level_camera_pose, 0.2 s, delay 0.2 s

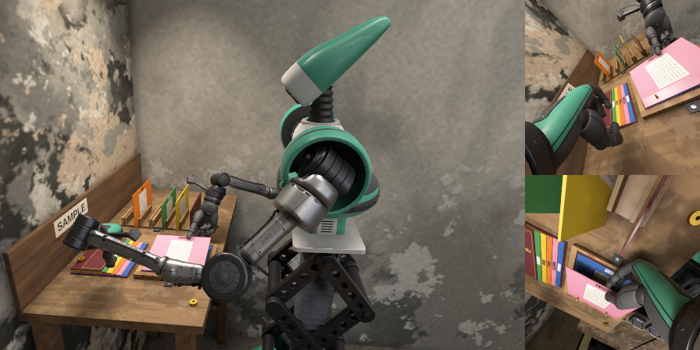R -201 585 955, -32 28 -91, -3 95 30, 2, tips 15 39 125, 24 56 125, 7 55 126, -10 43 56, -22 41 51. L -366 551 788, -3 96 26, 11 26 -96, 17, tips 17 -25 106, 17 -70 108, 6 -43 75, -10 -40 66, -21 -39 60. Base. Camera 1500, 2 35 94, 100 -6 0
R450646489468528409497595530002t500500500i500500500m500500500r500500500l500500500 L408638447497596526511526404017t500500500i500500500m500500500r500500500l500500500 B500500500

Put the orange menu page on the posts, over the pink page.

R451643494470538413493591542023t500490499i500510500m499511499r500498504l501498505 Li500499500
